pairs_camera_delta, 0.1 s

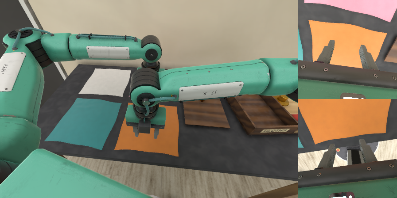R -9 119 461, -1 70 71, 99 8 -7, 54. L 9 -25 604, 1 69 72, 99 8 -9, 56. Base. Head 20 46. Camera 519, 0 -69 -72

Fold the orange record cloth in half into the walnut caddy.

R: position x=+1 y=+18 z=+21 rotation rx=+0.1 ry=+0.0 rz=+0.0 | L: position x=+3 y=+19 z=+20 grip=-3 | base forward=+0 left=+0 turn_left=+0.0
